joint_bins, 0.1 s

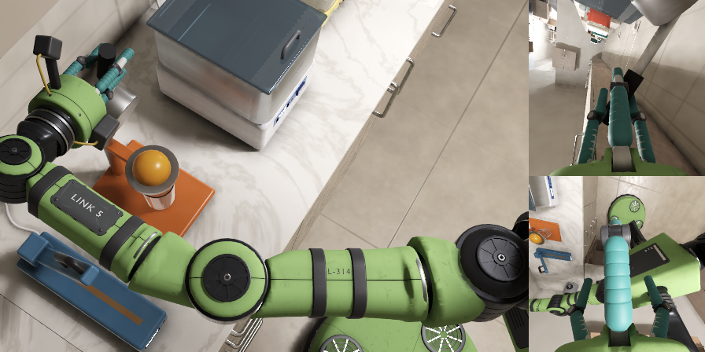R joints 158 7 -101 76 -24 105 -109, 286 21 661, 0 0 -100, 0 -100 0, 102. L joints 85 86 -78 41 -24 82 -39, 478 601 464, 78 -55 -30, 25 71 -66, 35. Torso joints 916. Camera -32 549 1184, 38 -15 -91, -22 -97 7

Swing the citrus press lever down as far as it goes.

128 128 128 127 128 128 128 255 124 143 120 155 140 110 110 0 128
